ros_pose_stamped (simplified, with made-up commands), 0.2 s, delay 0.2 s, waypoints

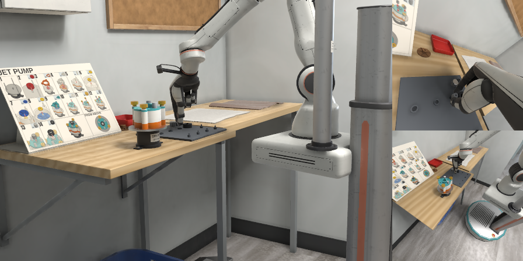R 553 159 899, 4 -2 -100, 86 -50 5, 2, tips 21 49 177, 22 82 178, 9 62 97, -14 59 86, -31 57 78. Base. Camera -777 1357 1174, 71 -68 -18, -70 -72 -2
pose: {position: {x: 0.5535, y: 0.1591, z: 0.8987}, orientation: {x: 0.866, y: 0.499, z: 0.012, w: 0.021}}
gripper: {position: 0.0022}
thumb: {thumb_x: 0.0212, thumb_y: 0.0488, thumb_z: 0.1768}
index: {index_x: 0.0224, index_y: 0.0823, index_z: 0.1784}
middle: {middle_x: 0.0092, middle_y: 0.0622, middle_z: 0.0967}
ring: {ring_x: -0.0143, ring_y: 0.0587, ring_z: 0.0863}
little: {little_x: -0.0305, little_y: 0.0567, little_z: 0.0783}
base: {forward: 0.0000, left: 0.0000, turn_left: 0.000}

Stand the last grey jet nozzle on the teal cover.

pose: {position: {x: 0.5315, y: 0.2225, z: 0.9487}, orientation: {x: 0.863, y: 0.504, z: 0.011, w: 0.022}}
gripper: {position: 0.0004}
thumb: {thumb_x: 0.0209, thumb_y: 0.0522, thumb_z: 0.1760}
index: {index_x: 0.0232, index_y: 0.0783, index_z: 0.1772}
middle: {middle_x: 0.0091, middle_y: 0.0620, middle_z: 0.0963}
ring: {ring_x: -0.0137, ring_y: 0.0582, ring_z: 0.0866}
little: {little_x: -0.0300, little_y: 0.0566, little_z: 0.0781}
base: {forward: 0.0001, left: 0.0000, turn_left: -0.001}
